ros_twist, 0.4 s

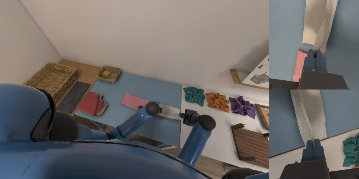R 413 -243 931, 44 18 -88, 90 0 44, 4. L 413 -59 929, 43 -17 -89, -90 0 -43, 5. Base. Camera 99 19 1610, 54 15 -83, 27 -96 0

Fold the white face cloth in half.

right_twist: {linear: {x: -0.061, y: -0.001, z: -0.057}, angular: {x: 0.01, y: 0.20, z: 0.00}}
right_gripper: {position: 0.006}
left_twist: {linear: {x: -0.062, y: 0.001, z: -0.056}, angular: {x: 0.01, y: 0.19, z: 0.00}}
left_gripper: {position: 0.007}
cmd_vel: {linear: {x: 0.000, y: 0.000}, angular: {z: 0.000}}
